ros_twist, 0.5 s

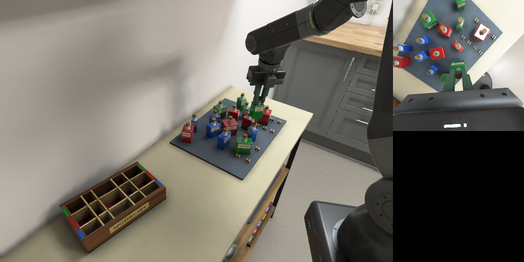R 324 -437 186, 3 -11 -99, -95 -32 0, 15. Base. Camera 432 375 638, 10 -79 -61, -99 -16 4

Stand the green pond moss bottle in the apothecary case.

twist: {linear: {x: 0.177, y: 0.164, z: -0.002}, angular: {x: 0.00, y: -0.01, z: 0.19}}
gripper: {position: 0.000}
cmd_vel: {linear: {x: 0.000, y: 0.000}, angular: {z: 0.000}}
